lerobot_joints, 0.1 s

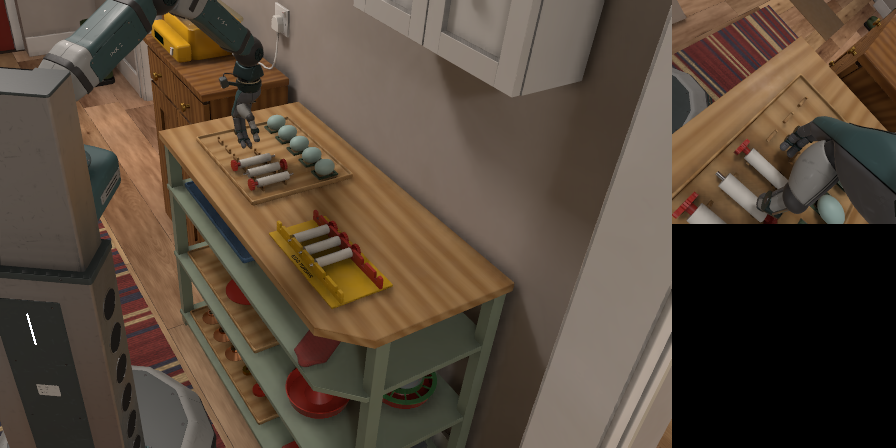R joints 31 55 78 47 -67, 526 -309 78, -48 -35 -80, 65 47 -60, 66, tips 15 6 124, 22 87 125, 4 87 125. Torso joints 633. Base. Camera -1063 -580 976, 81 1 -59, 6 -100 6
{"j1.pos": 31.0, "j2.pos": 55.0, "j3.pos": 77.7, "j4.pos": 47.2, "j5.pos": -67.0, "grip.pos": 69, "thumb_x.pos": 15.3, "thumb_y.pos": 5.8, "thumb_z.pos": 124.1, "index_x.pos": 21.7, "index_y.pos": 87.3, "index_z.pos": 125.2, "middle_x.pos": 4.5, "middle_y.pos": 87.1, "middle_z.pos": 125.2, "t1.pos": 633.4, "forward.pos": 0.0, "left.pos": 0.0, "turn_left.pos": 0.0}

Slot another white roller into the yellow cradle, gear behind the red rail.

{"j1.pos": 31.1, "j2.pos": 56.7, "j3.pos": 77.1, "j4.pos": 46.0, "j5.pos": -67.1, "grip.pos": 44, "thumb_x.pos": 15.3, "thumb_y.pos": 19.8, "thumb_z.pos": 124.1, "index_x.pos": 20.7, "index_y.pos": 74.3, "index_z.pos": 125.2, "middle_x.pos": 4.5, "middle_y.pos": 75.1, "middle_z.pos": 125.2, "t1.pos": 633.3, "forward.pos": 0.0, "left.pos": 0.0, "turn_left.pos": 0.0}
